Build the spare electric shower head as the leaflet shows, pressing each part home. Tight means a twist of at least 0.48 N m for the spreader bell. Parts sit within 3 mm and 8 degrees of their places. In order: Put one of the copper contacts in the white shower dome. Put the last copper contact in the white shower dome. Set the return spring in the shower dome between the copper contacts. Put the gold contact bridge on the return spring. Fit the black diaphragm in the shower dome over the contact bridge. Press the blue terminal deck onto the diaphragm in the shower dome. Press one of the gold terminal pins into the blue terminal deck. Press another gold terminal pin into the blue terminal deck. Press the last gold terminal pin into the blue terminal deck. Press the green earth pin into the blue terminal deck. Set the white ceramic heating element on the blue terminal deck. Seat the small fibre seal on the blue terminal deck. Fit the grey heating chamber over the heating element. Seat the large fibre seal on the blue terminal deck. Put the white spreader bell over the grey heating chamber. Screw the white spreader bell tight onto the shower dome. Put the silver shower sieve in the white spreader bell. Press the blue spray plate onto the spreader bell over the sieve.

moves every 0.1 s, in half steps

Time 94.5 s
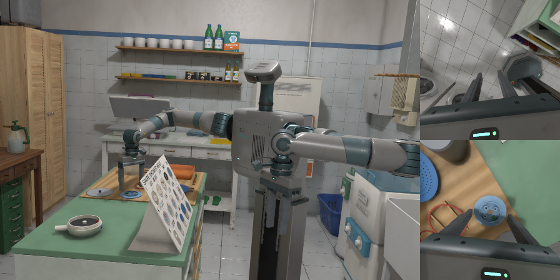C510 R409647689501600500428500431103e451561761 L554611500500600500449500586044e638548489

R501532501
R501540501
R501536501
R501522501
hold
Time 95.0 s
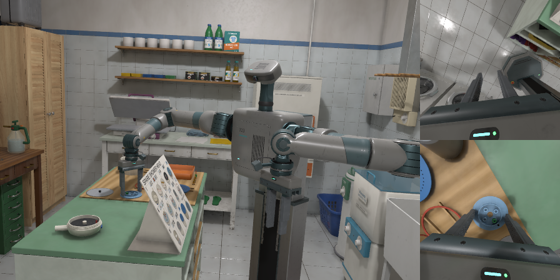C510 R409653689501600500428500431088e450561760 L554611500500600500449500586044e638548489

hold
hold
R503498500500502503472
hold
hold
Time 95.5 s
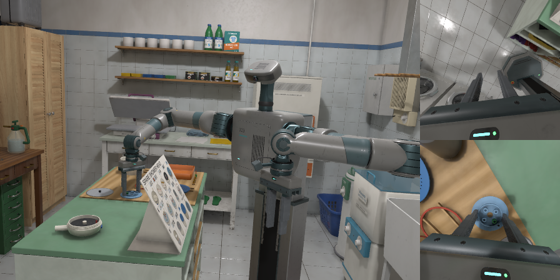C510 R409654689500600500427500432071e450561760 L554611500500600500449500586044e638548489

R501498501500500500500
hold
hold
hold
R501476493500506500500
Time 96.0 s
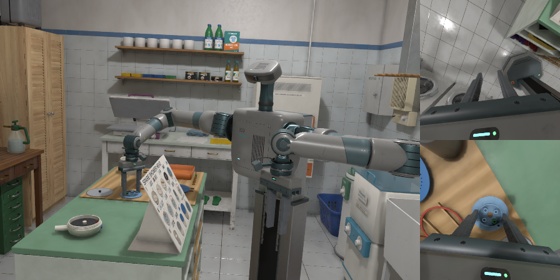C510 R409654689500600500427500432070e450561760 L554611500500600500449500586044e638548489

R498454482500514500500
R492444449500536500500
R490450417500556500500
R486464392500572500500
R484476382500580500500e415462403 Le500500500
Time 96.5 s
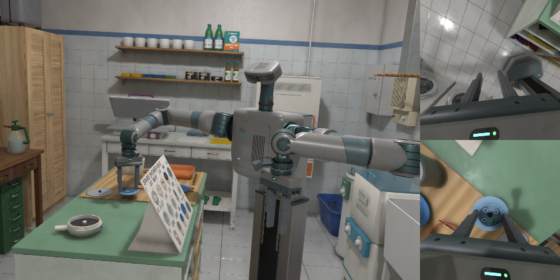C510 R407645676500600500409500458070e443559753 L554611500500600500449500586044e638548489

R482482380500584500500
R483484383499586501500
R483486386499588501500
R486488389499588501500
R486488389499588501500
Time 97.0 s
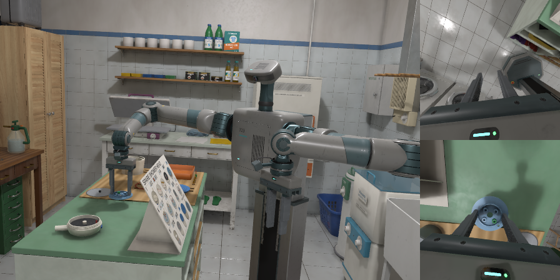C510 R404643654500600500401500512070e428552732 L554611500500600500449500586044e638548489

R484488390499588501500e452478393
R486488392499588501500e458478396
R484486393499588501500e462482391
R486486394500588500500e467482394
R484488393499588501500
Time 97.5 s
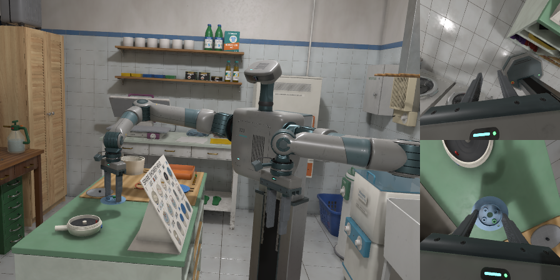C510 R400641630500600501431500572070e419548711 L554611500500600500449500586044e638548489

R484488393499586501500
R486488392499586501500
R486488392499586501500
R484488390499588501500e490490384
R483488386499588501500
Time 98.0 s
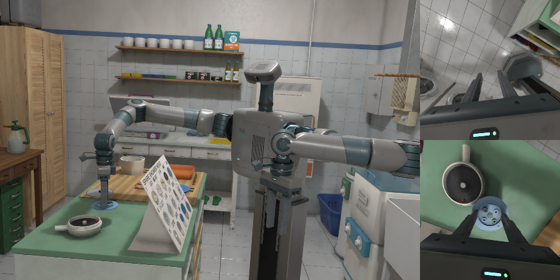C510 R396639607500600501485499599070e415546689 L554611500500600500449500586044e639548489

R483488383499588501500
R484488379499588501500
R484492379499584501500
R484504393499574501500
R488512413499560501500
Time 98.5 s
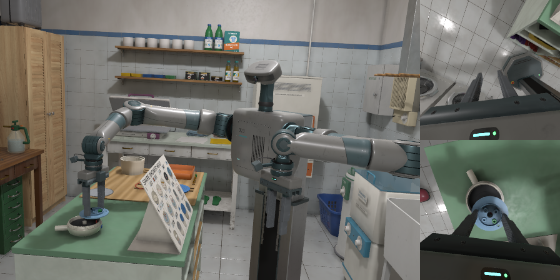C510 R393638585500600501538499592070e416546664 L554611500500600500449500586044e639548490

R492514447499538501500
hold
hold
R499498501
hold
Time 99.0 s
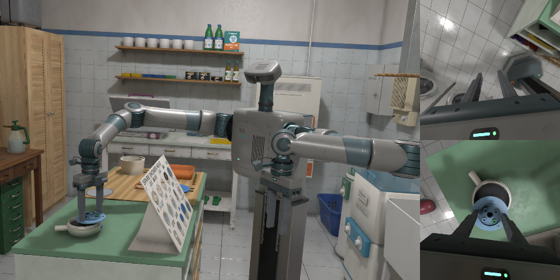C510 R392640578500600500553500585070e417548657 L555611500500600500449500586044e639548490

hold
R483504512
R468512522
R457518531
R459520530
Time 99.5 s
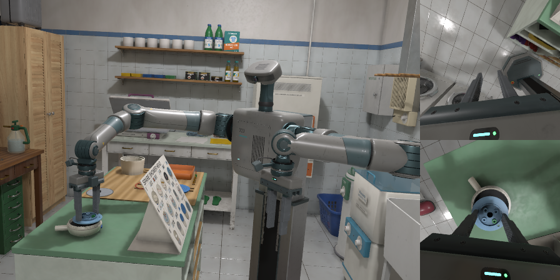C510 R388641581500600500553500585070e417550658 L555611500500600500449500586044e639548490

R471520522
R486518512
R496516504
R500514503
hold
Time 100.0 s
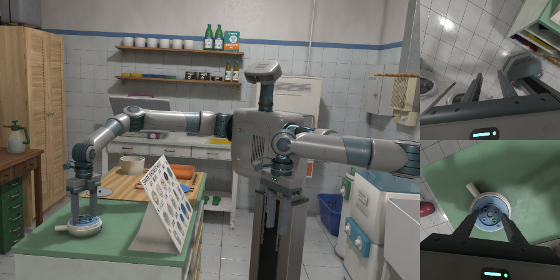C510 R384645583500600500553500585070e417553658 L555611500500600500449500586044e639548490

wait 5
R502498504
hold
hold
R500498503
hold
hold
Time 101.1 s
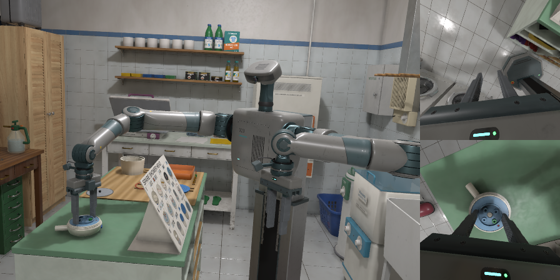C510 R384646583500600500553500585070e417553658 L554611500500600500449500586044e639548490

R500508503
R500514503
R500520503
R501520501
R501524501
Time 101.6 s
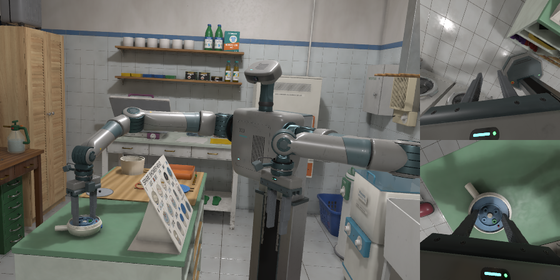C510 R384648583500600500553500585070e417554658 L555611500500600500449500586044e639548490

R501530501
hold
hold
hold
R502524504
